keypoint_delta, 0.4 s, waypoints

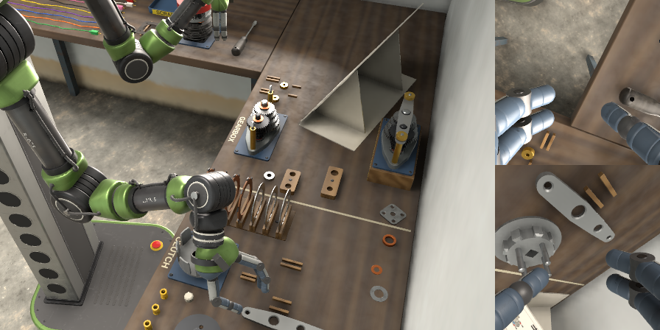R -6 928 524, 56 78 -29, 75 -32 58, 48, tips 0 -33 145, 12 32 147, -12 32 146. L -92 887 1438, 0 100 0, 0 0 100, 39, tips 0 29 145, 12 -27 147, -12 -27 147. Base. Camera 1863, -1 72 69, 100 1 0

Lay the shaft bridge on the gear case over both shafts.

R517523500520502520526450460t500500500i500500500m500501501 L500500499500499505499499496t500500500i500500500m500500500 B500500500
